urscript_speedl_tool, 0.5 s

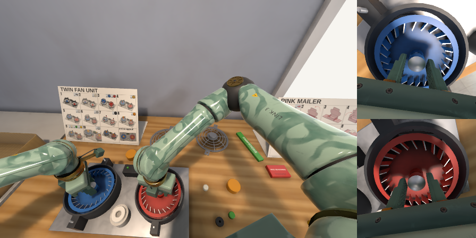R -68 511 169, 0 100 0, 96 0 -27, 39. L -328 510 184, 0 100 0, 56 0 -83, 39. Base. Camera 1384, 0 67 74, 100 0 0

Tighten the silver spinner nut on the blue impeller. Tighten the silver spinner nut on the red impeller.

speedl(in_tool([0.001, 0.000, 0.001, -0.01, -0.01, -2.04]), a=5) # right
rq_move(165) # right
speedl(in_tool([0.001, 0.000, 0.000, 0.00, 0.00, -2.02]), a=5) # left
rq_move(164) # left
set_base([0.000, 0.000, 0.000])
